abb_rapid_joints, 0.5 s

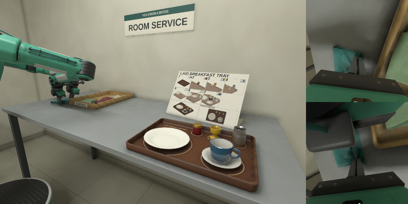R joints 70 28 -99 113 -125 58 -84, 485 22 23, 19 38 -91, -3 -92 -39, 2. L joints 74 7 -96 77 -109 102 71, 578 23 22, -5 39 -92, -3 -92 -39, 4. Torso joints 665. Base. Camera -174 -1210 335, 83 49 -25, 51 -86 0
T_ROB_R: MoveAbsJ [70.4,27.9,-98.6,112.8,-125.2,58.4,-83.5], vmax, fine, tool0;
T_ROB_R: g_MoveTo 2.2;
T_ROB_L: MoveAbsJ [73.8,7.3,-95.7,77.1,-108.7,101.6,70.6], vmax, fine, tool0;
T_ROB_L: g_MoveTo 4.0;
Set_torso [664.5];
Set_base [0.0,0.0,0.0];

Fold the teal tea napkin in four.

T_ROB_R: MoveAbsJ [70.6,28.0,-98.4,113.1,-125.0,58.6,-83.5], vmax, fine, tool0;
T_ROB_R: g_MoveTo 14.2;
T_ROB_L: MoveAbsJ [73.9,7.3,-95.6,77.3,-108.6,101.8,70.7], vmax, fine, tool0;
T_ROB_L: g_MoveTo 14.1;
Set_base [0.0,0.1,0.0];
